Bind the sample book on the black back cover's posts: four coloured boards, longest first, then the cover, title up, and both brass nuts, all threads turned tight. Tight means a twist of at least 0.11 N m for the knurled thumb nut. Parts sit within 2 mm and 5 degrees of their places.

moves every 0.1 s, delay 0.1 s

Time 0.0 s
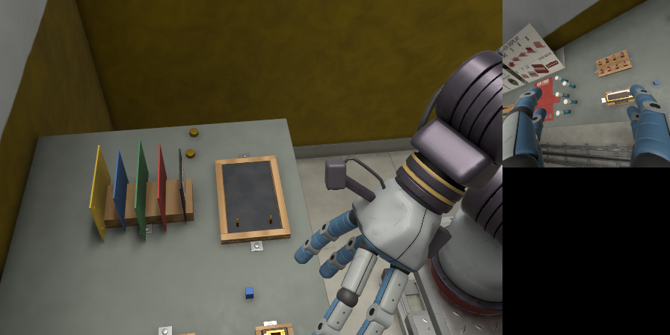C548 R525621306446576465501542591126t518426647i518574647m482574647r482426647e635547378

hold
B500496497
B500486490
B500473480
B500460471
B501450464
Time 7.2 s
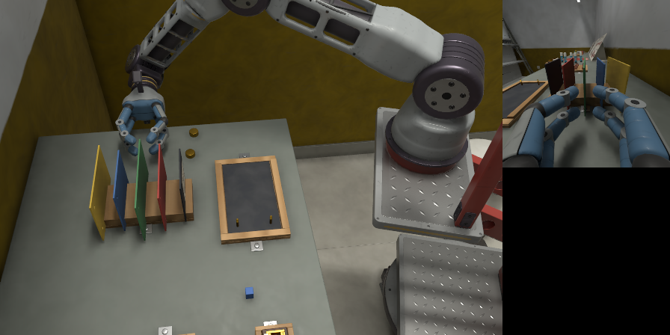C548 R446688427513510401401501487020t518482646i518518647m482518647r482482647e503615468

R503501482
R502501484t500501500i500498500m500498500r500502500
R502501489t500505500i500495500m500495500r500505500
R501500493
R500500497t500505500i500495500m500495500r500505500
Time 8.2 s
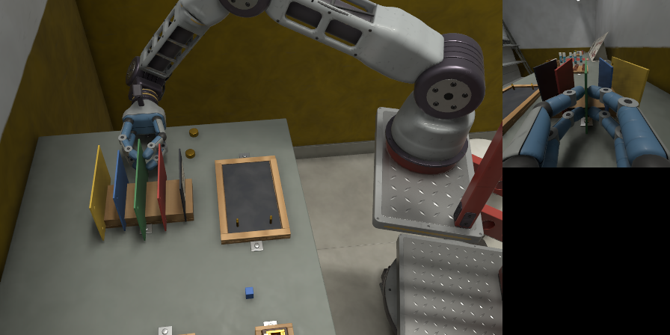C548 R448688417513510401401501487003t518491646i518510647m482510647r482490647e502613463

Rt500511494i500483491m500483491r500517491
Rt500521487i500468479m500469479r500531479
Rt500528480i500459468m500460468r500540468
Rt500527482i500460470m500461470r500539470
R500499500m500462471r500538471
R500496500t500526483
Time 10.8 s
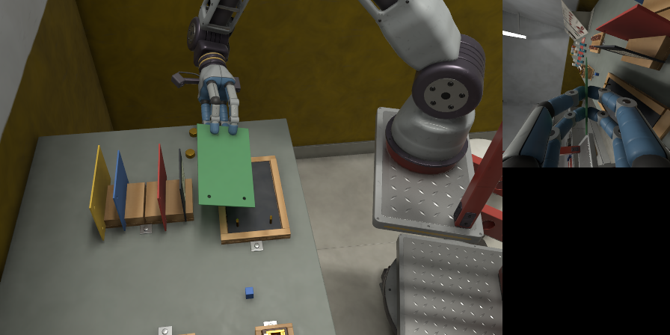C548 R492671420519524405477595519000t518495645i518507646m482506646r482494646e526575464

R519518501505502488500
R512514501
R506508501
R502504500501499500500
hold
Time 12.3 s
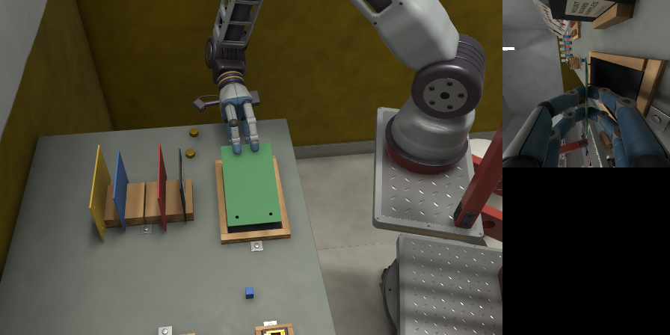C548 R501685422522528407496596528000t518495645i518507646m482506646r482494646e523579467

R500507500
R500506500
R500505500
R500503500
hold
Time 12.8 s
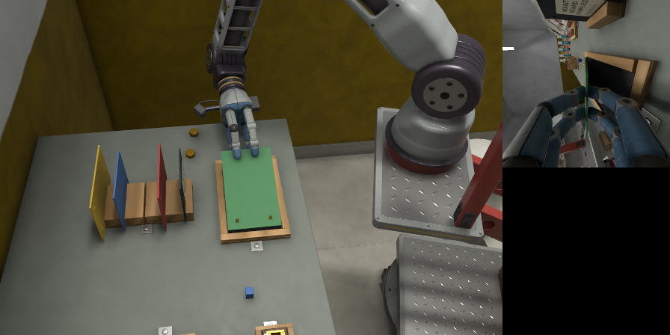C548 R501688422522528407496596528000t518495645i518507646m482506646r482494645e521582468

hold
R500500500t500520488i500468480m500469480r500530481
Rt500507497i500488495m500488495r500511495
Rt500499500i500500501m500500501r500501500
Ri500501500m500501500r500500499
Rt500500499r500500499
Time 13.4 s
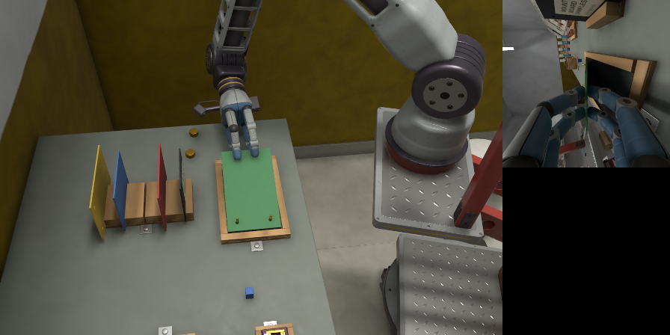C548 R501688422522528407496596528000t518492646i518508647m482508647r482492647e521582468

Rt500500499i500500499m500500499r500500499
Rt500498499i500502499m500502499r500498499
Rt500494500i500505499m500506499r500494500
Rt500494501i500506500m500507500
Rm500504500
Ri500502501m500502501r500498501
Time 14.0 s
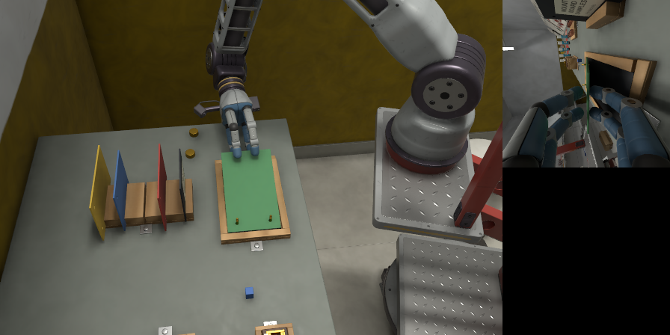C548 R501688422522528407496596528010t518487646i518514646m482513646r482487646e521582468

R500500500500501500500
R500501500502501500500
R501502500506501501500
R501503499509502502500
R501505498513503502500
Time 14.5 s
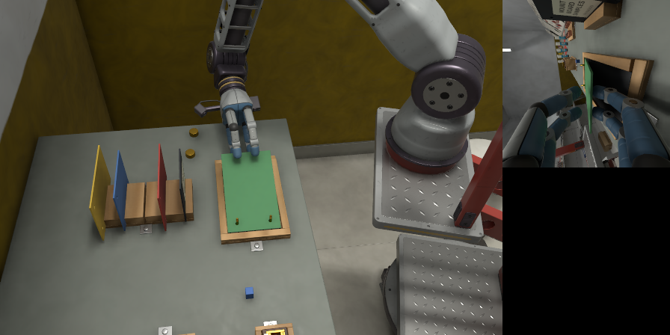C548 R501689422521532407495595532014t518486646i518516647m482516647r482485647e522581467

R501507498517503503500
R501507498518503503500
R501506498518503503500i500499500
R500505500515503502500
R500504504511502502500
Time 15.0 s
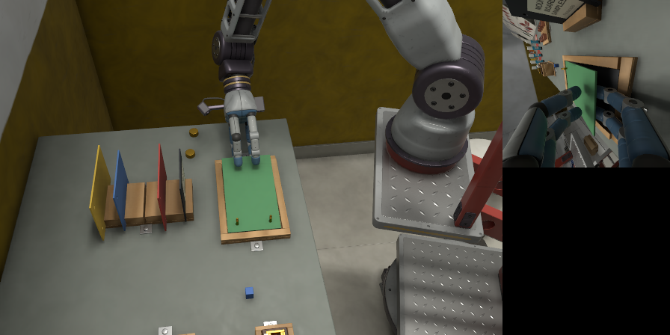C548 R502693421513558419493582557014t518486646i518516647m482516647r482485647e530570460

R499503507506501501500
R499500509503501501500
R499500511
R500500510
R499501507
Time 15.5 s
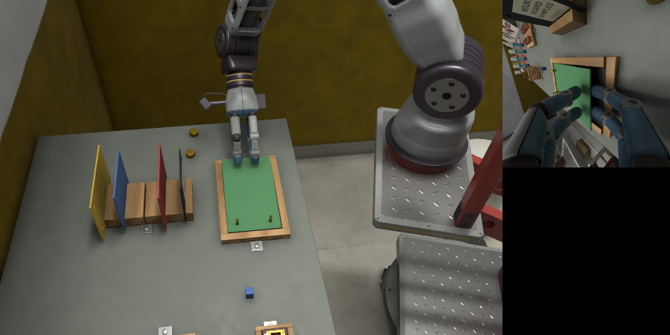C548 R501694425510567426493575566014t518486646i518515647m482515647r482485647e534567459

R499500504
R500500502
hold
R500500500
hold
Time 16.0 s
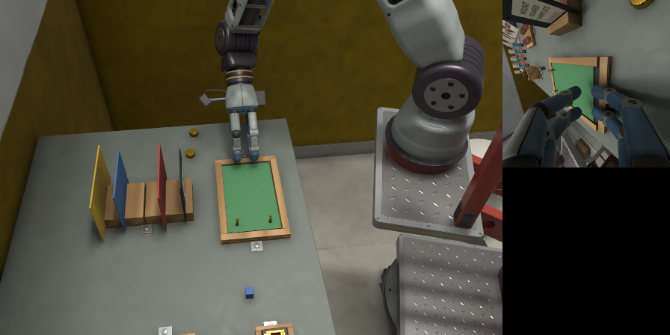C548 R501694427510566426493575566013t518486646i518515647m482515647r482485647e534567460

R500500501t500498500i500502500m500501500r500498500
R500497504t500496500i500503500m500503500r500497500
R499493509t500497500
R494490513499498502500m500502500
R488488516497497506500
R479489515495495512500
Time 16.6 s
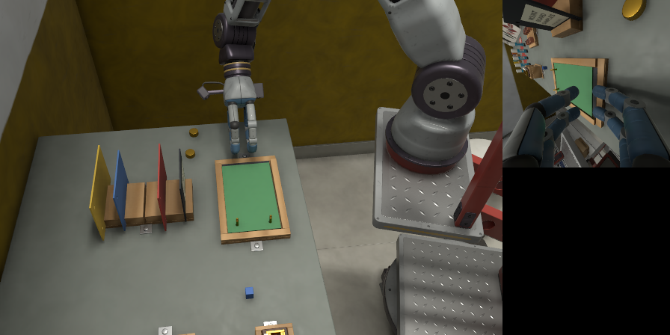C548 R499691431510566425490575565020t518482646i518518647m482518647r482482647e535566462

R471491512492492517500
R463495506489489522500
R457497500487488527500
R453500497487488529500
R453500497487488529500
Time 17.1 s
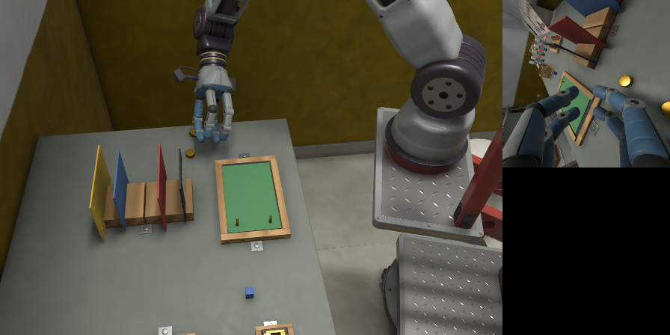C548 R480687434501553415451574545020t518482646i518518647m482518647r482482647e529573467

R453500497486487529500
R453500497486487529500
R452501497486488529500
R452500497486488529500
R452501496486488528500
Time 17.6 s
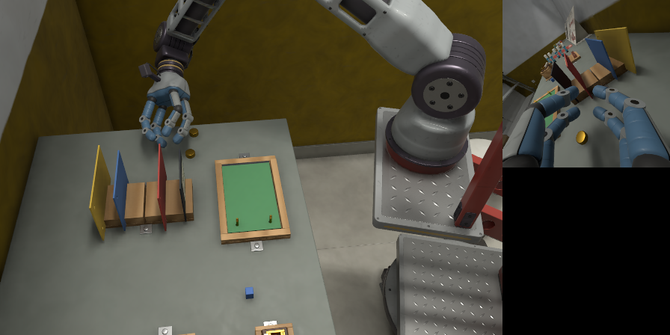C548 R455686432502529404411544512020t518482646i518518647m482518647r482482647e514594470

R454501495487489527500
R458502491489491523500
R463503487491493517500
R471505484494495511500
R478505484496498506500
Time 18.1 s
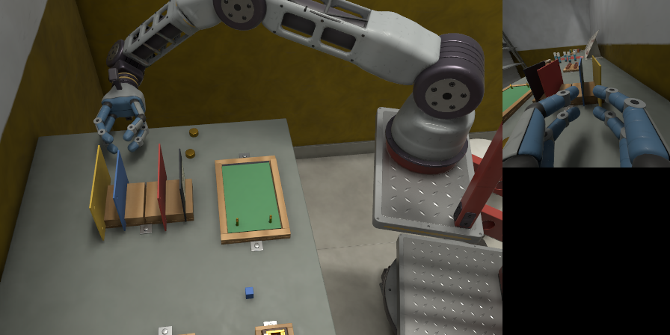C548 R433687427512512401401505489020t518482646i518518647m482518647r482482647e500623468

R486504487
R492503491
R496501495
hold
hold
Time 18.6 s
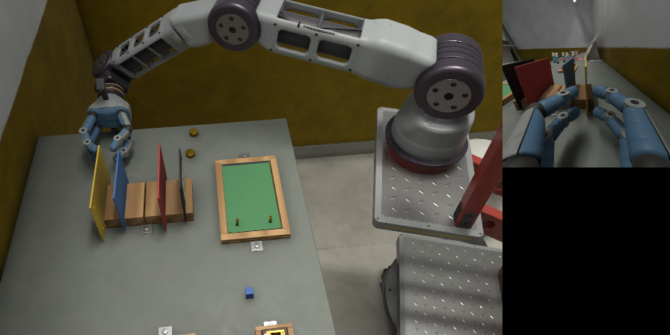C548 R427689422513510401401501488020t518482646i518518647m482518647r482482647e497632464

hold
R500500497
R500500494
R501500489
R501501486
R501500484
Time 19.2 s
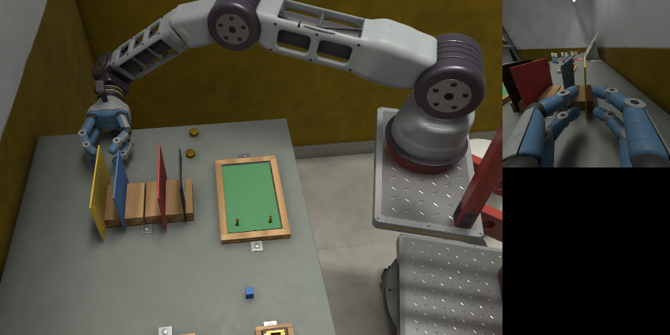C548 R427689420512510401401501488020t518482646i518518647m482518647r482482647e497631463

R501500485t500501500i500497500m500498500r500502500
R502500489t500505500i500494500m500494500r500505500
R501501493r500505500
Rt500505500i500494500m500494500r500505500
R500500499t500505500i500494500m500494500r500506500
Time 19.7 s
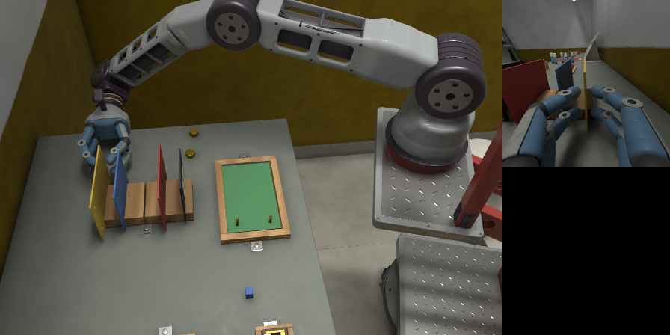C548 R428689413512510401401501488012t518486646i518514647m482514647r482486647e497629459

Rt500505500i500494500m500494500r500505500
Rt500505500i500494499m500494499r500506499
Rt500505500i500495499m500495499r500506499
Rt500506497i500490495m500490496r500510496
Rt500516490i500474484m500475485r500525485
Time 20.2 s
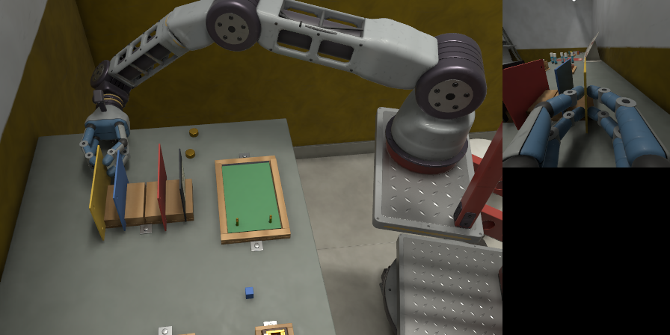C548 R428689413512510401401501488000t518492647i518508647m482508647r482491647e497629459

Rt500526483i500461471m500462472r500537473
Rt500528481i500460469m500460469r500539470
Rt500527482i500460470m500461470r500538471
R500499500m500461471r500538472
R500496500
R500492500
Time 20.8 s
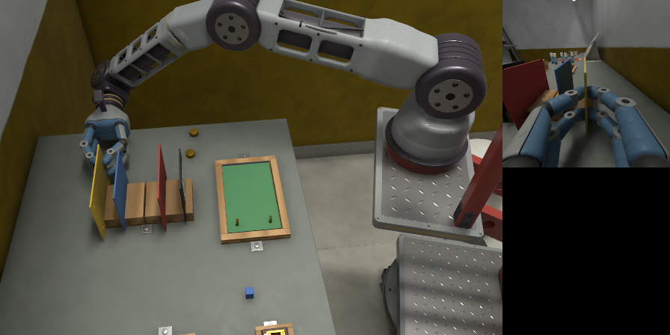C548 R428689413512510401401501488000t518494645i518506646m482506646r482494645e497628459

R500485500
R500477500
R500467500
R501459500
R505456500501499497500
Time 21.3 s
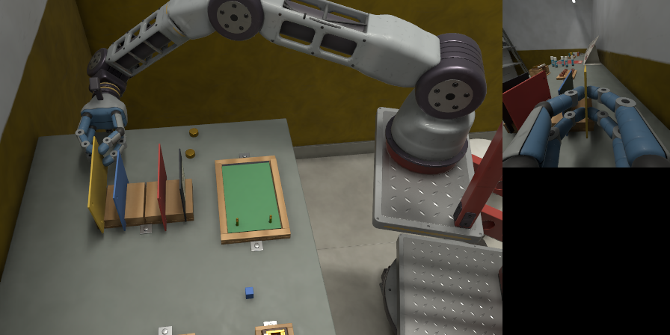C548 R428679413512510401401502488000t518494645i518506646m482506646r482494645e498621459

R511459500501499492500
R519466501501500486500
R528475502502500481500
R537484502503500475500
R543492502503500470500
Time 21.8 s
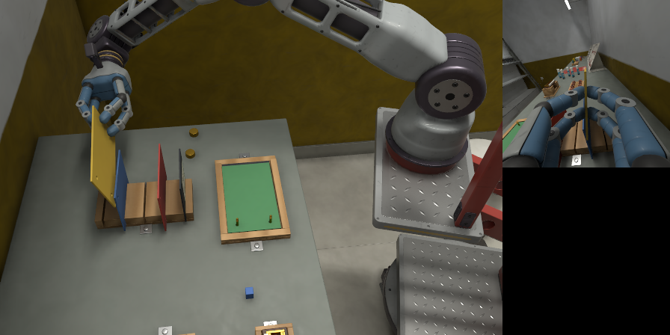C548 R436659413514510401403520488000t518494645i518506646m482506646r482494645e505602458

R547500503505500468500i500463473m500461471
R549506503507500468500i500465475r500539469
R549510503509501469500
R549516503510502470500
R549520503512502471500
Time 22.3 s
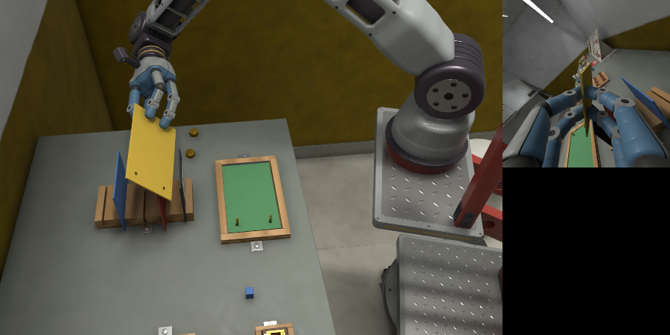C548 R461659415516511402428569497000t518492646i518504645m482506646r482493646e516585459

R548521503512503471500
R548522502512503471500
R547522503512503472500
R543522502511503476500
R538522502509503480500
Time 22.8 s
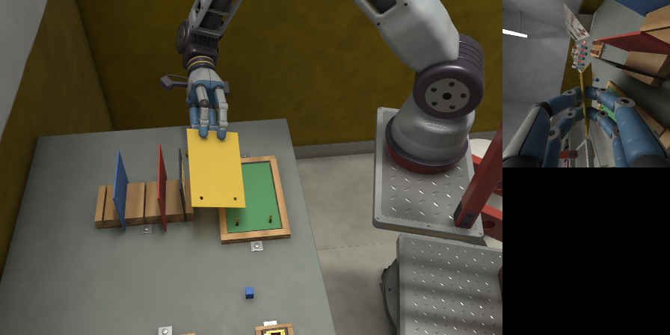C548 R487670417519523405474595518000t518492646i518504645m482506646r482493646e524576461

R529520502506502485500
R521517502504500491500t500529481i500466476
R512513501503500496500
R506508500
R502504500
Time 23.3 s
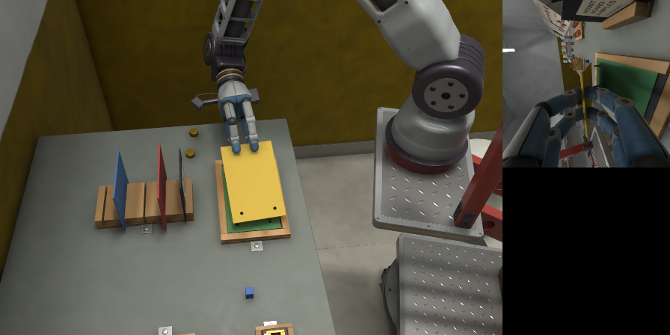C548 R501680418521529407497596529000t518492646i518504645m482506646r482493646e525576463

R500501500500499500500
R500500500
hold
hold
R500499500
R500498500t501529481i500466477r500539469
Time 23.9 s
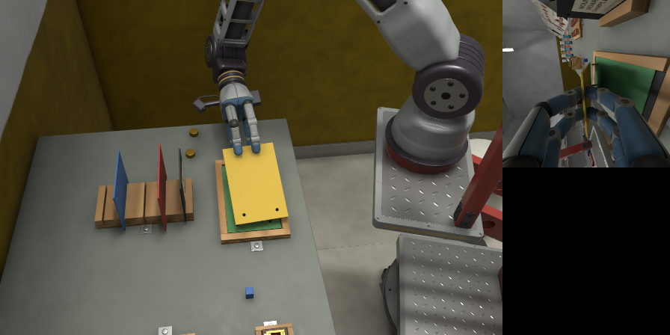C548 R502681418522529407497596529000t518492645i518504645m482506646r482493646e525576464

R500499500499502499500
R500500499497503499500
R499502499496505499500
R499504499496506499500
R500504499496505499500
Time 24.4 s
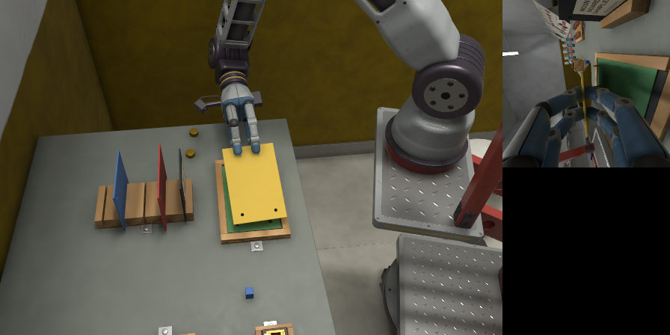C548 R502681417518526405500597526000t519492645i518504645m482506646r482493646e525577465

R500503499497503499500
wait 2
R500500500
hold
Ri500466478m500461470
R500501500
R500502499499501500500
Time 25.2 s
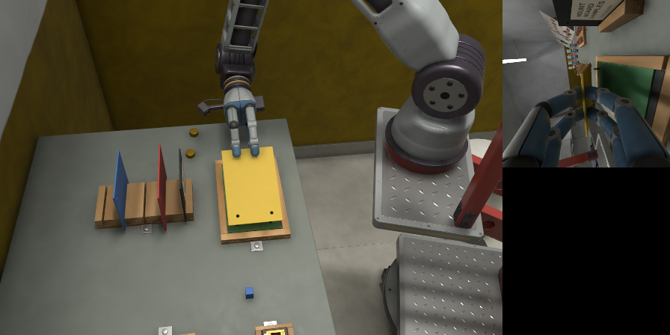C548 R502682417514522403502597522000t519492645i518504645m482506646r482493646e523579466

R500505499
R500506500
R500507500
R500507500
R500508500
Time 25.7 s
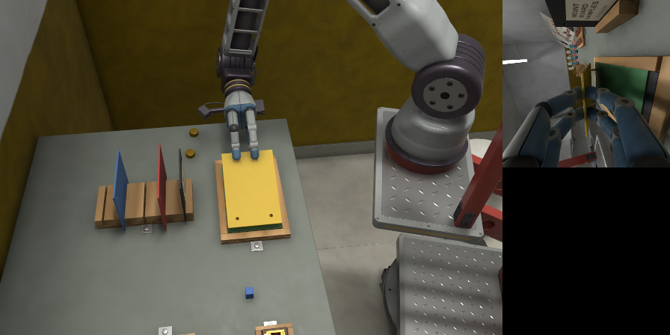C548 R502685417513521403502598521000t519492645i518505645m482506646r482493646e521581467

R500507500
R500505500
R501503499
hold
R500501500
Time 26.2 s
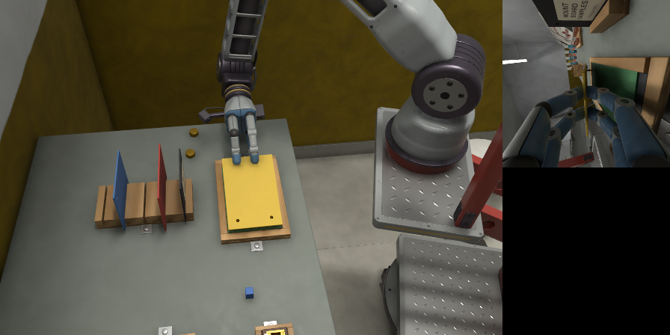C548 R502688417513521403502598521000t519493645i518505646m482506646r482494646e520584468

hold
hold
R500499502500500502500
R499498504501499503500
hold
hold
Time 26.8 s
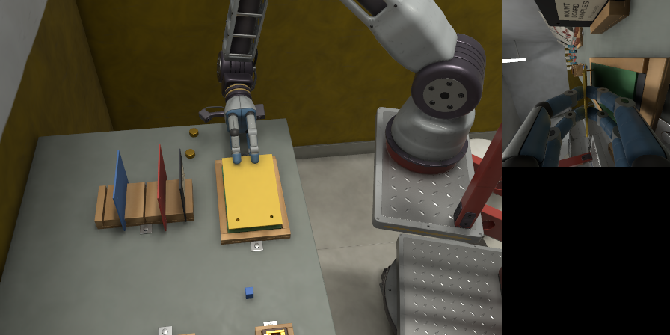C548 R501687417513522403500598522000t519493645i518505646m482506646r482494646e520584468

hold
R500501500
R500502500501500500500
R500503499502500500500
R500503499503500501500
R500503499
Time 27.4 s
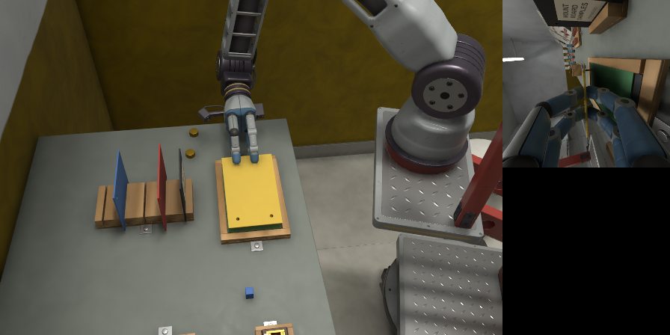C548 R501688418513523404500597523000t519493645i518505646m482506646r482494646e520583468

R500503499502500500500
hold
hold
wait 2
R499500501
R499500502
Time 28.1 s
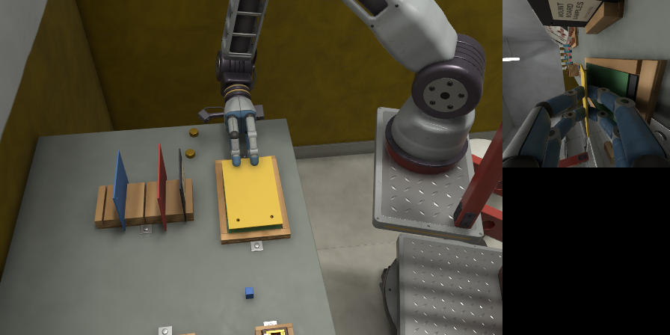C548 R501689417513526404499597526000t519493645i518505646m482506646r482494646e520583467

hold
R500500502
R500501502
hold
Rm500460468r500539469
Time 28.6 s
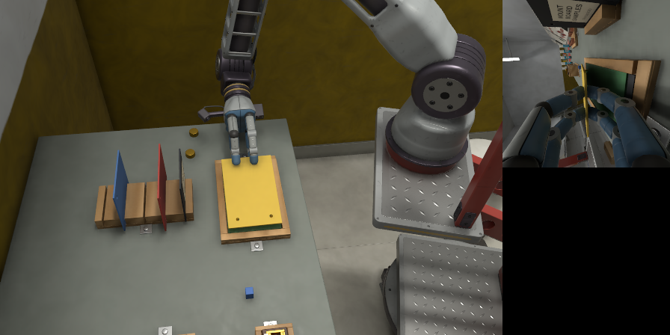C548 R501690418513526404499597526000t519493645i518506646m482506646r482494646e520583468

R500500499
R500500498
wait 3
Rt500515492i500480490m500477487r500522487
Rt500501500i500499500m500499500r500501500
Rt500499500i500501500m500501500r500500501
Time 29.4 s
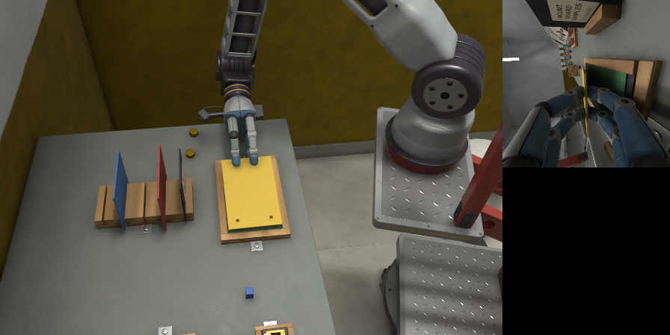C548 R501690418513526404499596526000t519493645i518506646m482506646r482494646e520583468

Rr500500499
Rt500500499i500500499m500500499r500500499
Rt500500499i500500499r500500499
Rt500496499i500504499m500504499r500496499
Rt500493500i500508500m500507499r500494500
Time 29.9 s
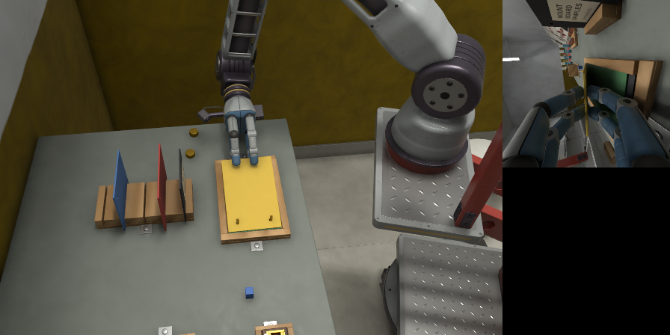C548 R501690418513526404499597526002t519490645i518508646m482509647r482491646e520583468

Rt500494501m500506500r500494500
Rt500497502i500504501r500496501
Rt500501501
R500500500501500500500
R501501499504500501500t500501500
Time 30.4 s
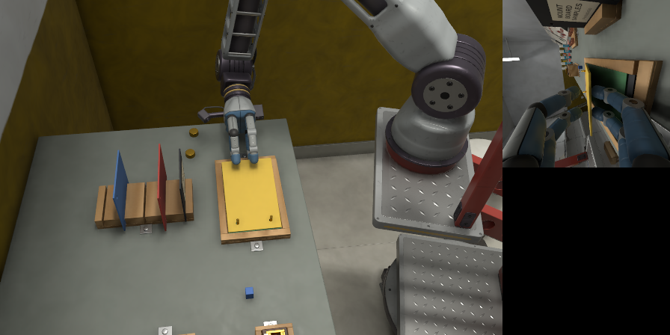C548 R501690418513526404499597526015t519484647i518515647m482515646r482485646e520583468

R501501498508500501500
R501502498512500501500
R501503498516500502500
R502504497518500503500
R503504496518500503500
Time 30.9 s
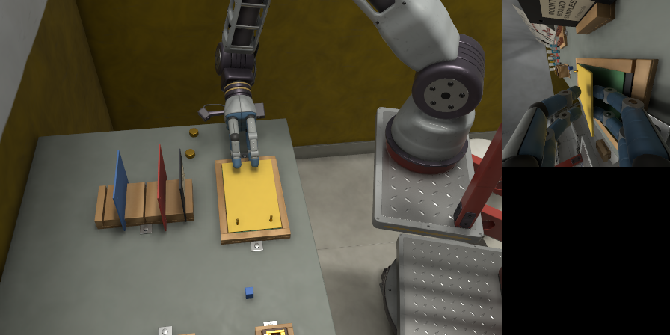C548 R501691417512542410497591542014t519485646i518515647m482515646r482485646e525576463

R502503499517500502500
R501502502514500501500
R500502505509500501500
R500501507
R499500510
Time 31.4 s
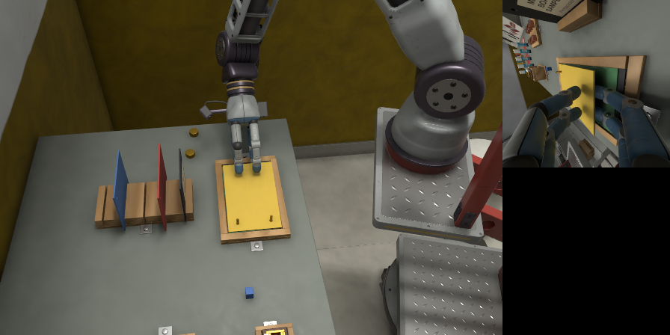C548 R502693418510565425493576564014t519485646i518515647m482515646r482485646e533566455

R498500511501500500500
R499501509
R500500505
R500500503
hold
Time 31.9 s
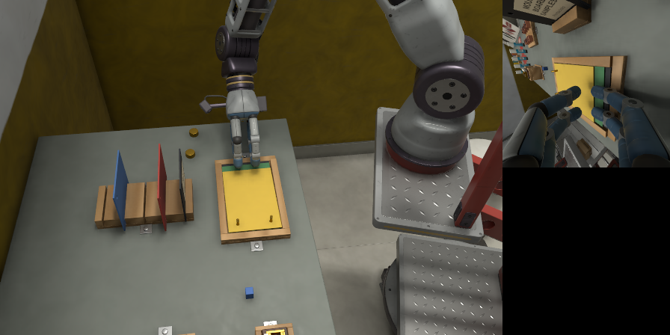C548 R502694422510566426493575566014t519485646i518515647m482515646r482485646e534566458

hold
hold
R499497504t500497500i500503500m500503500r500497500
R499494509
R496490514498499503500
R493488517497497506500
